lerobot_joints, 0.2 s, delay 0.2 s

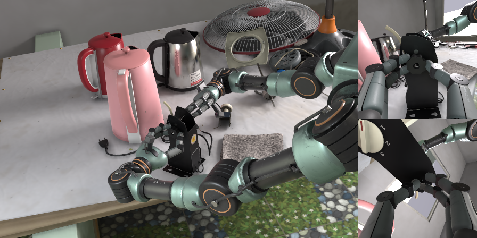R joints 39 7 38 -82 95 24, 602 -72 177, 3 100 7, -80 -2 60, 6, tips 0 -3 143, 12 22 147, -12 18 146. L joints 42 1 32 -88 92 153, 601 14 163, -2 -100 3, -98 1 -19, 24, tips 0 21 145, 12 -21 146, -12 -20 146. Torso joints 641. Camera -48 902 1004, 47 -66 -58, -85 -52 -9
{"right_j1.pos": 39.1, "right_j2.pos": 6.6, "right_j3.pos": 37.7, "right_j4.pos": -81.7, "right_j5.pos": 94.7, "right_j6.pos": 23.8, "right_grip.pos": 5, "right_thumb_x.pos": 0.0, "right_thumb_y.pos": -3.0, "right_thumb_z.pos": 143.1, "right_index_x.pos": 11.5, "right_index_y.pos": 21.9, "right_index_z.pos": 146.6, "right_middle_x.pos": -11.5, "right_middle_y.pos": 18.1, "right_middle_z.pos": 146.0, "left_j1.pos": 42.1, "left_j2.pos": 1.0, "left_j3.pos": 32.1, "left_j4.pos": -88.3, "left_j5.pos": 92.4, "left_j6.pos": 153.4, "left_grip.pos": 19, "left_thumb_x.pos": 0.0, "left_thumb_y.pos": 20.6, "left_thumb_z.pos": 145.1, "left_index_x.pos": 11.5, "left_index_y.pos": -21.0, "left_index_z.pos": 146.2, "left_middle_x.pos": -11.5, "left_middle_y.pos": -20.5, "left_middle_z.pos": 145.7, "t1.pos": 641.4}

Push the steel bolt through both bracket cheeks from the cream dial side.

{"right_j1.pos": 36.5, "right_j2.pos": 6.5, "right_j3.pos": 42.2, "right_j4.pos": -81.5, "right_j5.pos": 93.1, "right_j6.pos": 41.3, "right_grip.pos": 0, "right_thumb_x.pos": 0.0, "right_thumb_y.pos": 11.8, "right_thumb_z.pos": 134.8, "right_index_x.pos": 11.5, "right_index_y.pos": 22.3, "right_index_z.pos": 146.7, "right_middle_x.pos": -11.5, "right_middle_y.pos": -7.7, "right_middle_z.pos": 134.5, "left_j1.pos": 42.0, "left_j2.pos": 0.8, "left_j3.pos": 32.2, "left_j4.pos": -88.4, "left_j5.pos": 92.2, "left_j6.pos": 153.5, "left_grip.pos": 8, "left_thumb_x.pos": 0.0, "left_thumb_y.pos": -8.2, "left_thumb_z.pos": 132.0, "left_index_x.pos": 11.5, "left_index_y.pos": 3.8, "left_index_z.pos": 136.3, "left_middle_x.pos": -11.5, "left_middle_y.pos": 2.3, "left_middle_z.pos": 136.9, "t1.pos": 641.3}
